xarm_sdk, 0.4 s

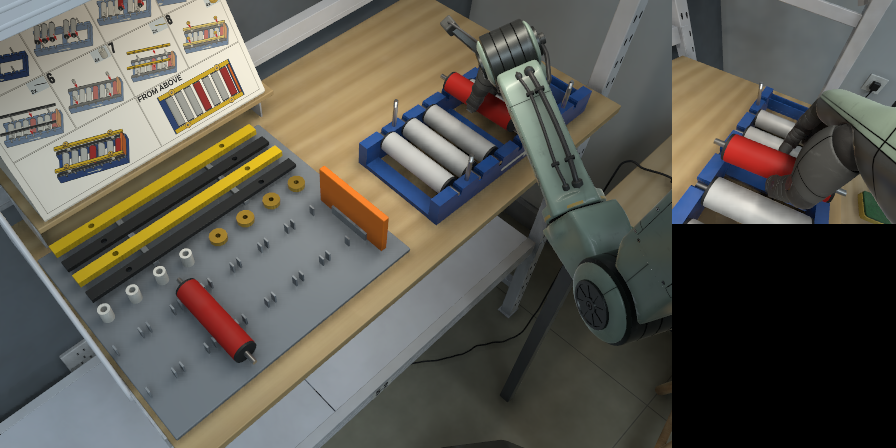R 612 27 103, 27 20 -94, 57 -82 -1, 18, tips 19 30 149, 20 80 150, 8 54 76, -14 51 67. Base. Camera -195 378 855, 60 -7 -80, -12 -99 -1
arm.set_servo_cartesian([612.2, 27.1, 103.1, -179.5, -19.8, 34.4])
arm.set_gripper_position(132)
arm.move_thumb(19.3, 30.1, 148.7)
arm.move_index(20.3, 80.4, 150.1)
arm.move_middle(8.4, 53.9, 76.1)
arm.move_ring(-13.5, 51.3, 67.0)
base.move(0.0, 0.0, 0.0)

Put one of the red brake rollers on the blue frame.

arm.set_servo_cartesian([617.3, 21.1, 90.1, -180.0, -20.2, 34.3])
arm.set_gripper_position(21)
arm.move_thumb(21.6, 50.4, 143.6)
arm.move_index(23.1, 61.4, 145.0)
arm.move_middle(8.4, 53.9, 76.0)
arm.move_ring(-13.5, 50.5, 67.5)
